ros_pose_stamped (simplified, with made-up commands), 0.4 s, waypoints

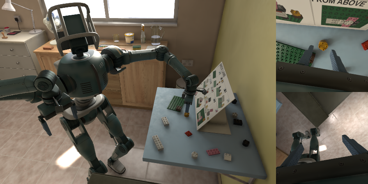R 292 -297 323, 0 0 -100, 0 -100 0, 110. L 510 393 62, -1 -1 -100, 37 -93 1, 48. Base. Camera 906 -489 862, -56 59 -58, 75 66 -4
right_pose: {position: {x: 0.2921, y: -0.2969, z: 0.3232}, orientation: {x: -1.000, y: 0.001, z: 0.000, w: 0.000}}
right_gripper: {position: 0.1100}
left_pose: {position: {x: 0.5100, y: 0.3931, z: 0.0623}, orientation: {x: 0.983, y: 0.186, z: -0.005, w: 0.004}}
left_gripper: {position: 0.0483}
base: {forward: 0.0000, left: 0.0000, turn_left: 0.000}

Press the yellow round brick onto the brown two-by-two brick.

right_pose: {position: {x: 0.2921, y: -0.2969, z: 0.3230}, orientation: {x: -1.000, y: 0.001, z: 0.000, w: 0.000}}
left_pose: {position: {x: 0.5107, y: 0.3918, z: 0.0575}, orientation: {x: 0.996, y: 0.088, z: -0.006, w: 0.003}}
